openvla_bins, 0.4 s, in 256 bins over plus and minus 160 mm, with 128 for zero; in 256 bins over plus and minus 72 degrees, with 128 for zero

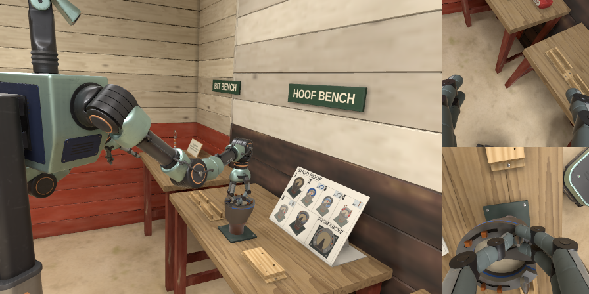R 75 228 1248, -5 97 22, -94 3 -34, 1, tips 0 -10 145, 12 8 146, -12 9 147. L -473 54 1442, 29 61 74, 96 -15 -25, 126, tips 0 75 145, 12 -74 147, -12 -74 147. Base. Camera 675, 4 -97 -22

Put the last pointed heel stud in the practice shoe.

128 129 126 124 205 146 0 128 128 128 128 128 128 128 128 128 128 128 128 128 128 128 255 128 128 128 128 128 128 128 128 128 128 128 128
